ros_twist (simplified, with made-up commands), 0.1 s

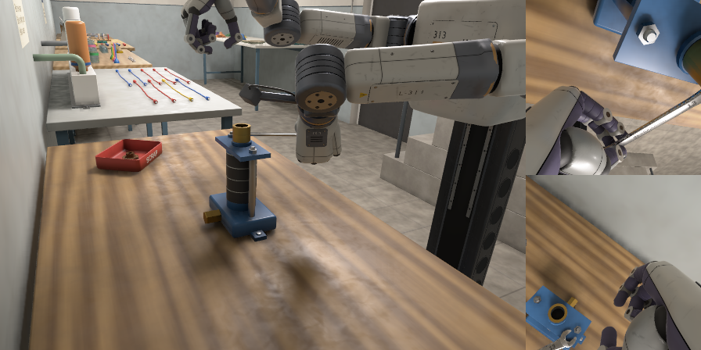R 683 -117 1070, -21 20 -96, 98 4 -21, 14, tips 17 26 107, 17 67 108, 6 43 74, -10 41 66, -22 39 59. L 551 -12 924, -62 -77 -15, -3 -16 99, 0, tips 14 -39 124, 25 -51 125, 6 -52 124, -10 -43 56, -22 -42 50. Base. Camera 1021 542 1136, -51 -77 -38, -84 55 3

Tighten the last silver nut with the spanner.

right_twist: {linear: {x: 0.000, y: 0.000, z: 0.000}, angular: {x: 0.00, y: 0.00, z: 0.00}}
right_gripper: {position: 0.014}
right_thumb: {thumb_x: 0.000, thumb_y: 0.000, thumb_z: 0.000}
right_index: {index_x: 0.000, index_y: 0.000, index_z: 0.000}
right_middle: {middle_x: 0.000, middle_y: 0.000, middle_z: 0.000}
right_ring: {ring_x: 0.000, ring_y: 0.000, ring_z: 0.000}
right_little: {little_x: 0.000, little_y: 0.000, little_z: 0.000}
left_twist: {linear: {x: 0.000, y: 0.000, z: 0.000}, angular: {x: 0.00, y: 0.00, z: 0.00}}
left_gripper: {position: 0.000}
left_thumb: {thumb_x: 0.000, thumb_y: 0.000, thumb_z: 0.000}
left_index: {index_x: 0.000, index_y: 0.000, index_z: 0.000}
left_middle: {middle_x: 0.000, middle_y: 0.000, middle_z: 0.000}
left_ring: {ring_x: 0.000, ring_y: 0.000, ring_z: 0.000}
left_little: {little_x: 0.000, little_y: 0.000, little_z: 0.000}
cmd_vel: {linear: {x: 0.000, y: 0.000}, angular: {z: 0.00}}
